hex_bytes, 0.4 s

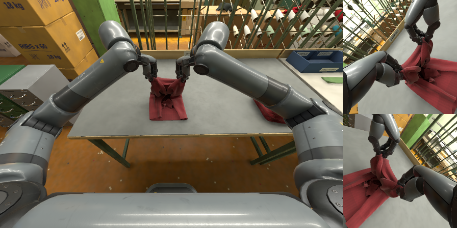R 51 326 444, -1 100 1, -49 -2 87, 0, tips 18 45 121, 24 57 124, 6 57 124, -13 51 121. L -94 325 449, 1 100 1, -44 1 -90, 0, tips 18 -48 120, 25 -60 125, 6 -58 125, -13 -52 121. Base. Head 0 53. Camera 482, 0 80 60, 100 0 0

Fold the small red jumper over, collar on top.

86C7158B976880A7D1FFC8008008008008008008008008008008008008768E58CE8857EE81FFFF800800800800800800800800800800800800800800800800800
